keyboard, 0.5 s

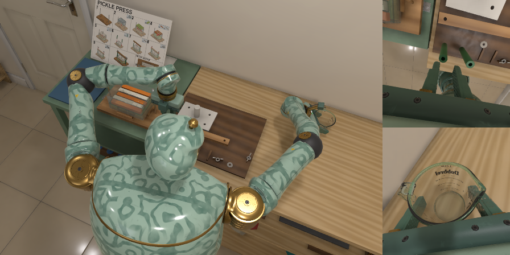R 602 1077 824, 82 57 6, 8 -1 -100, 85. L -68 937 741, -1 100 0, 91 1 -41, 25. Base. Camera 1123, 2 81 59, 100 -2 0

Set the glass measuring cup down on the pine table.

R> z10
